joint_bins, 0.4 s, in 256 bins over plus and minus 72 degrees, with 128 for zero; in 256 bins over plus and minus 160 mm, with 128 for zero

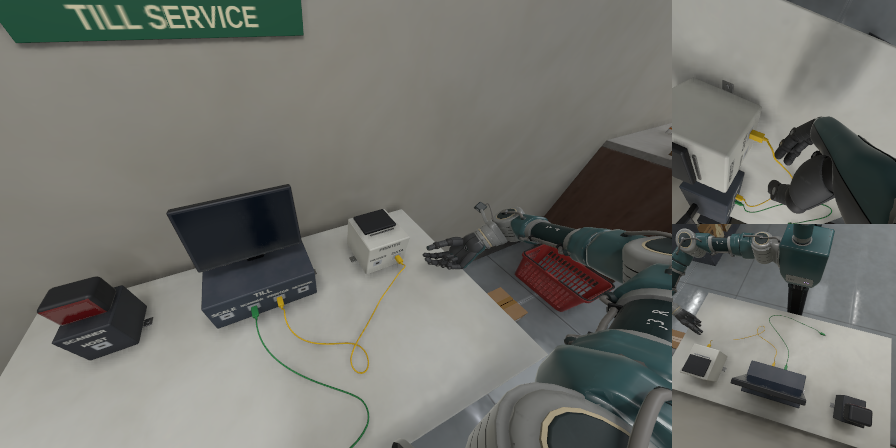R joints 81 84 -115 64 -24 73 -117, 432 -469 123, 32 94 -8, -2 -8 -100, 26, tips 15 26 124, 24 67 126, 6 68 125, -10 40 66, -22 40 59. Torso joints 760. Base. Camera 129 -39 648, 68 -28 -68, -38 -92 0

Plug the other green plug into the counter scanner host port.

129 129 128 130 127 128 129 72 128 128 128 128 128 128 128 128 128 128 128 128 128 128 128 128 119 131 128
